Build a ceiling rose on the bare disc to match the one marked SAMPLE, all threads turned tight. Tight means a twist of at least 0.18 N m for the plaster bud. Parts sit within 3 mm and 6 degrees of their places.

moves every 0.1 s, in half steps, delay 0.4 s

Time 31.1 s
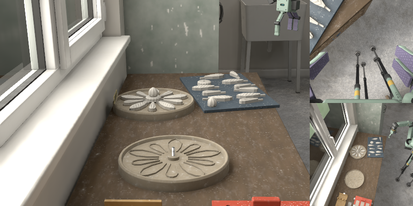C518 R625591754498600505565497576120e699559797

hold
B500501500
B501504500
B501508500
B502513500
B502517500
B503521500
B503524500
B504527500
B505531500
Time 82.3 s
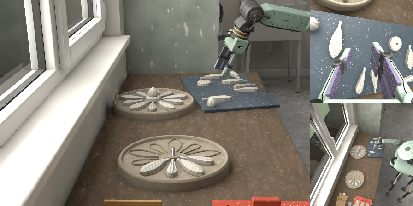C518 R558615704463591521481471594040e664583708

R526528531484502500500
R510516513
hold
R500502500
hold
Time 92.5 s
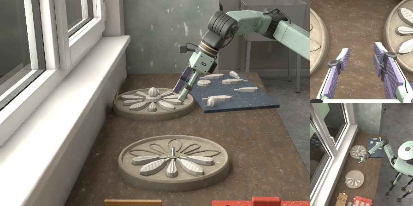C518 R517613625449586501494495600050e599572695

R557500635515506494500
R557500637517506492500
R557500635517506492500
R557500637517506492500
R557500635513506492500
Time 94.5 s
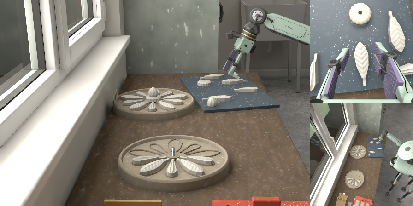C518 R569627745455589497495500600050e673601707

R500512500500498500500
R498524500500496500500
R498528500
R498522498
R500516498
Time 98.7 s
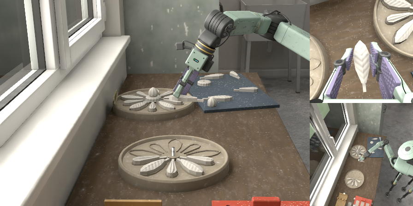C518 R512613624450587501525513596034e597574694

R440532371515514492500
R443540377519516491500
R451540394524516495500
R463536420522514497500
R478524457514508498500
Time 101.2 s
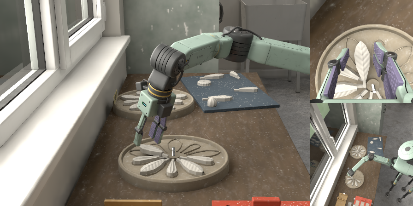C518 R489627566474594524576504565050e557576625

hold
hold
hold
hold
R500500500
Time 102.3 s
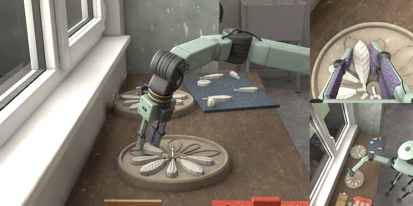C518 R490630566474594524576504565035e557577625

R500486500500498500500
R496482499502488500500
R490482497504478499500
R483486496506468501500
R481492495506462501500
R483496494506462501500
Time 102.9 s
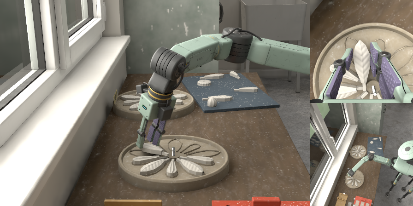C518 R489628566474594524575504566034e557577625

R485498496506468501500
R492498497504478501500
R494500499502488502500
hold
R500500500500498500500
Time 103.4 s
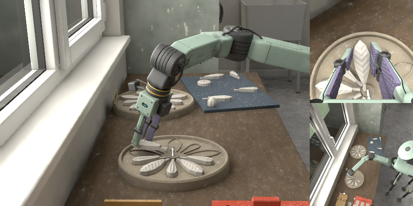C518 R485626564467592520552500585034e557575626

R500500500
hold
R500502500
R502510500
R502520500
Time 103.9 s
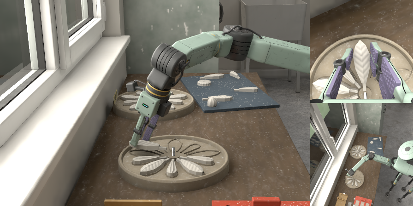C518 R484626564465592519545499589034e557575627

R500522500
R500520500
R500514500500500498500
R500510500
hold
hold
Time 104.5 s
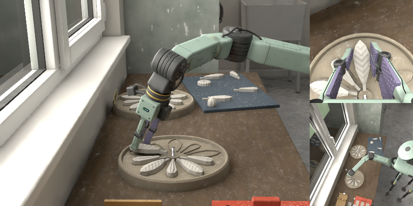C518 R484629564465592519545499589034e557576627

R500500500500500500510
hold
hold
hold
hold
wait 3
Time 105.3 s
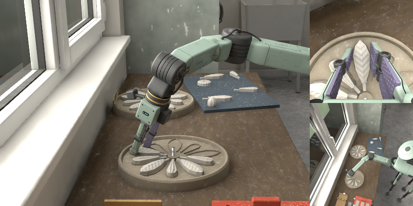C518 R484631564466592519545499589034e557577627

R500498500
R500488502
R503474506498500502500
R510458525491502505500
R521448548481504509495
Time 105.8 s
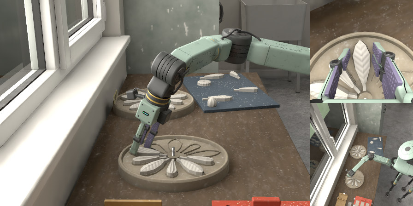C518 R484631564466592519545499589045e557577627

R534442586471508512500
R546444615464508517500
R553454632464510519500e583506692
R557466633470512516500
R557482637483514510500
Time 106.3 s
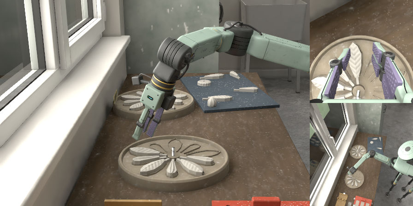C518 R487622571461592511546509588043e559573637

R555492636494516503500
R558500639502518498500
R558502639504520497500
R558502641506522497500
R558502639507522495500
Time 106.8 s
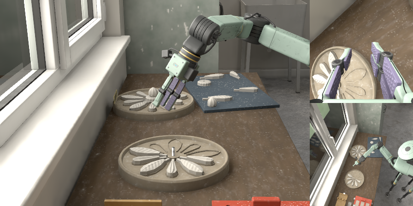C518 R502613605448585495552536578040e580574680

R557502637507520495500
R558502639507520495500
R558500639507520495500e602512536
R558500639509520495500e599514529
R558502639509522495500
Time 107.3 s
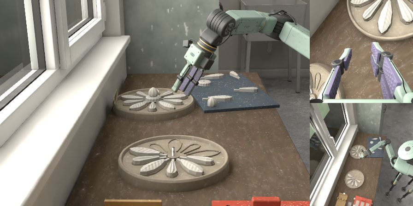C518 R517613640450586507565532568040e606574700

R557502635508522497500
R557500637508520497500
R557500637507520495500
R557500635507520495500
R557500635508522497500
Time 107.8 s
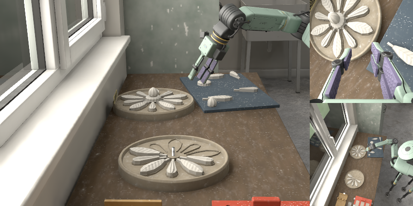C518 R533613677455587522578526557040e634577708

R557500637508522497500
R558500639508520497500
R557500635505520495500
R557504635503520492500
R557512637498522486500
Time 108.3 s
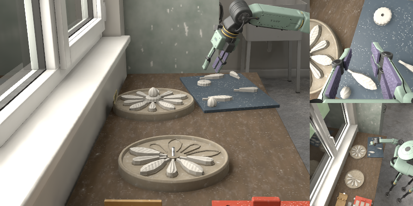C518 R548613713463586535588521543040e656580709

R557524635496522482500
R557540633493522481500
R556550630491522481500
R548552613490520483500
R536546582492516489500
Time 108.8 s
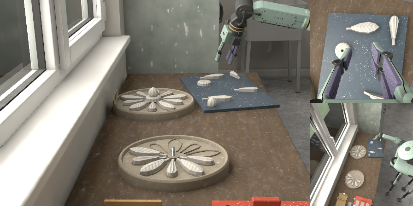C518 R564615748477588541596513526040e665581707

R521532548497510492500
R507518519
hold
hold
hold
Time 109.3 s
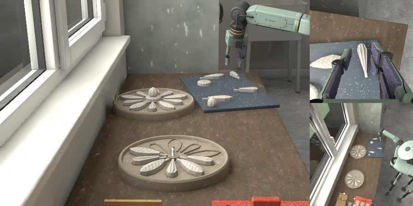C518 R577626776496594535600501509040e657583709

hold
R496512499
R494524497500498500500
R494530499
R498524500500498500500
R500518498
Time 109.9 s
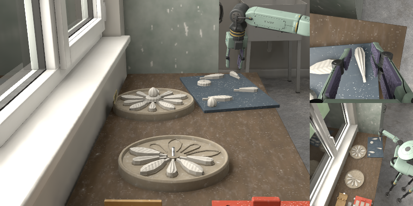C518 R577628777497593535600500509040e655584710

R500512498
hold
hold
R500500500500500500478
hold
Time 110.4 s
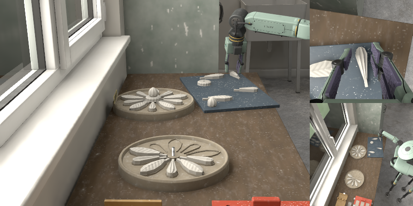C518 R576634777497593535599500510040e656587710

hold
hold
hold
hold
hold
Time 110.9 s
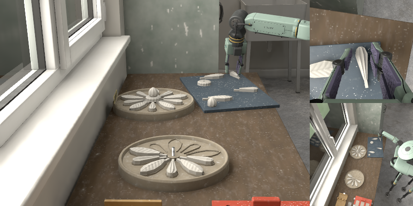C518 R576634777497593535599500510035e656587710

hold
R500484500500500500490
R497468494500498502500
R489450475503496506500
R479442450507496509500
R466434414510494517500e539482491
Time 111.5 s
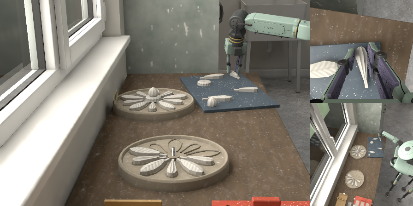C518 R576634777497593535599500510025e656587710

R454436383511492521500e541488490
R448448370507490523500e531498494
R443462365503488524500e522504497
R445480364499488520500e504504499
R442492361494490515500
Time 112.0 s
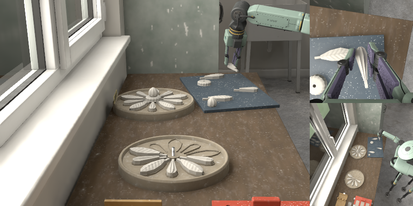C518 R571622767488591540599507514025e661582709

R442500357489490510500
R445500362489490508500
R445502362487490506500
R442502359487490506500
R444500360487490506500
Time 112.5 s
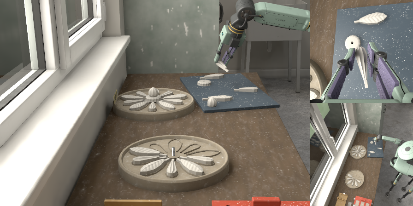C518 R557613731468585541594524523024e664582708

R444500358487490508500
R447500362487490508500
R444500358485490506500
R444500360485490506500
R444500360485490506500
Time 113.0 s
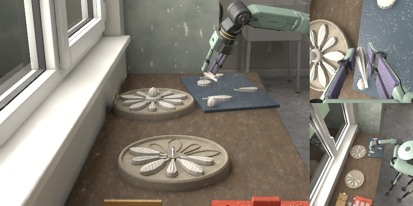C518 R542613695460587530590532528024e648580709

R447500362487490506500
R446500360486490504500
R447500362486490504500
R447500362486490502500e394502448
R444500360490490499500
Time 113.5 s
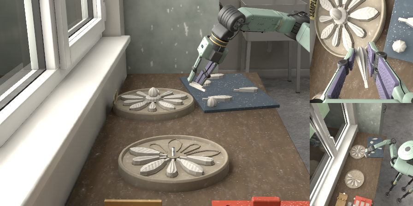C518 R527613659453587516586541531024e624577706

R445504364497492492500
R447510362510496483500
R449520362520500473500
R449532368528500468500
R451540376532502467500
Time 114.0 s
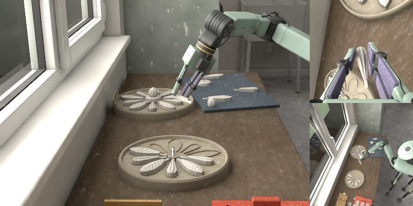C518 R513613622451587502583545533024e595575693

R459542395533502473500
R468538416531502478500
R481528450522500485500
R491516481
R496506501
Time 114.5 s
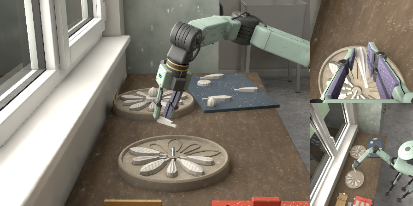C518 R499620587475595518590517540024e564569651

R498502502500500500500
hold
hold
R500512502
R500522500
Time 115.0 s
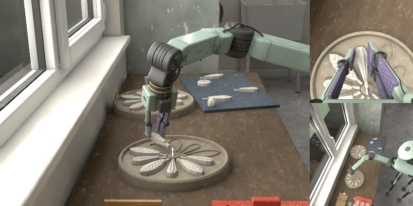C518 R494626575486593533591500540025e558573627

R500528500
R500522500
R500516500
R500510500
hold
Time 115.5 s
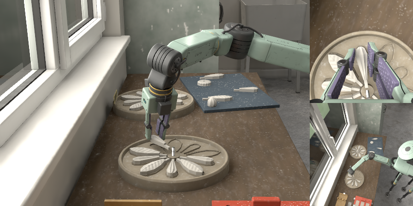C518 R494628575486593533592500540025e557574627

hold
R500500500502500500510
hold
hold
hold
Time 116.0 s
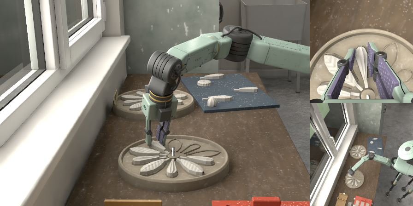C518 R494632575486593533592499540024e557576627

R500498500
R500488500
R501474506496498501515
R508458525487490508500e511482565
R515446550478480515500
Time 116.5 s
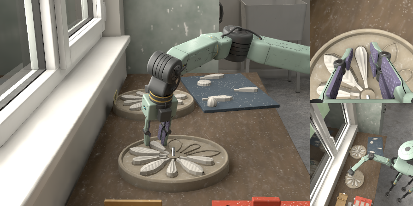C518 R494632575486593534592499540035e557576627

R523446582471472524500e548484671
R530448603470468530500e572504696
R537456620474468532500
R541462634482466533500
R544476641499468524500
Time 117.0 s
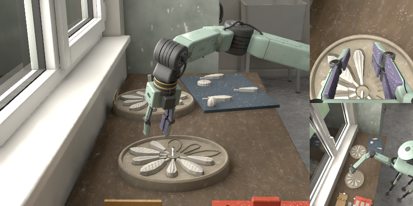C518 R496624580479595525588508546049e560572639

R544488643514474512500
R544498645525476503500
R547502647530478498500
R546502645533478493500
R546502645533478491500
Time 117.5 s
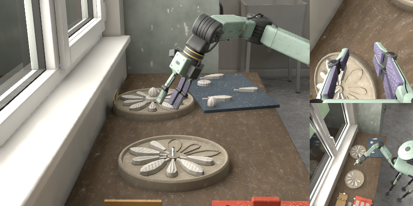C518 R506613611450587499565538566050e586575686

R546500645533478491500
R544500643531480490500e593510532
R545502647531480488500e590508524
R544502645530478486500
R546500645530478486500
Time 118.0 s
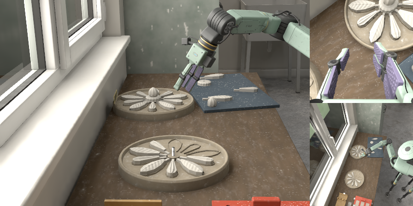C518 R518613649450586510549518585050e614576703

R546500641530478486500
R546500641528480484500
R546500641526480482500
R546500645524478481500
R544500641518476481500
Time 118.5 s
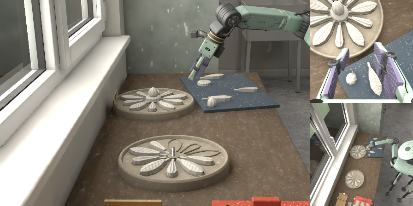C518 R531613687456586525531489594050e638577709

R546508645505474481500
R546518643489470481500
R543532635477468483500
R539540624470468490500e471548510
R535544610467470494500
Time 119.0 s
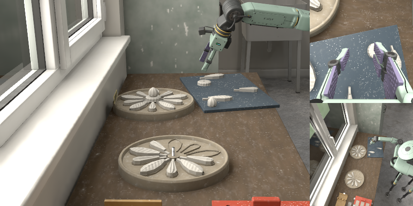C518 R543613724463587534508466594050e654578709

R531544593470472500500
R522540572474474502500
R514532546482482502500
R503518520492492501500
hold
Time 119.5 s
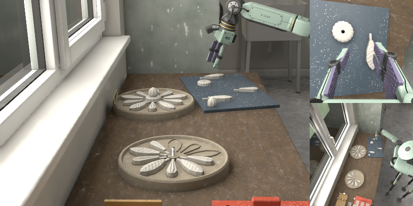C518 R555621758468595505478487597050e649587711

R500500500
R500500500502500500500
hold
hold
R500512498500498500500
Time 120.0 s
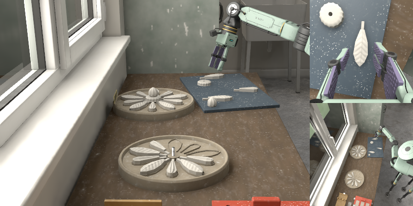C518 R558628768467593487465501594050e638590711

R500524498500496500500
R498528498500496500500
R498522498
R500516498500498500500
R502512500
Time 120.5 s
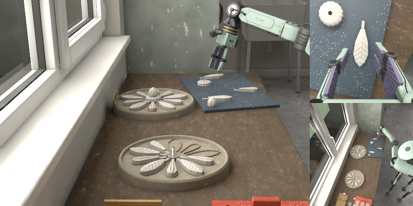C518 R558629768467594487465500594050e638591711

hold
R500502500
R500500500500500500478
hold
hold
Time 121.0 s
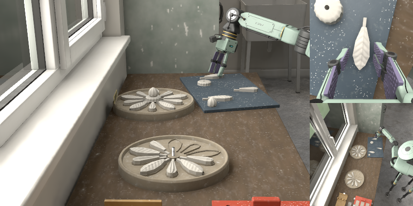C518 R558634768467594487463500593050e639594711

hold
hold
hold
hold
R500500500500500500490
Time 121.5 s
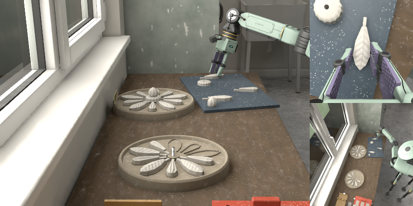C518 R558634768467594487463500593035e639594711

hold
hold
hold
hold
R500486500
R497470496504500499500
